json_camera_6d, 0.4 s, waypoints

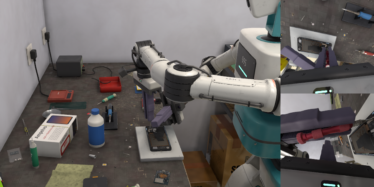R 52 98 1089, -46 36 -81, 30 92 25, 0. L 34 84 1214, 8 89 44, -44 -37 82, 11. Base. Camera 646, 1 -91 -41
{"right": {"position": [0.052, 0.098, 1.089], "rotation": [-0.839, 0.130, 0.529, 0.298, 0.923, 0.245], "gripper": 0.000}, "left": {"position": [0.034, 0.084, 1.214], "rotation": [-0.895, 0.257, -0.365, -0.440, -0.366, 0.820], "gripper": 0.011}, "base": [0.000, 0.000, 0.000]}

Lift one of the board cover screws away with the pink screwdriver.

{"right": {"position": [0.053, 0.099, 1.088], "rotation": [-0.839, 0.130, 0.529, 0.298, 0.923, 0.245], "gripper": 0.000}, "left": {"position": [0.034, 0.082, 1.213], "rotation": [-0.895, 0.257, -0.365, -0.440, -0.366, 0.820], "gripper": 0.000}, "base": [0.000, 0.000, 0.000]}
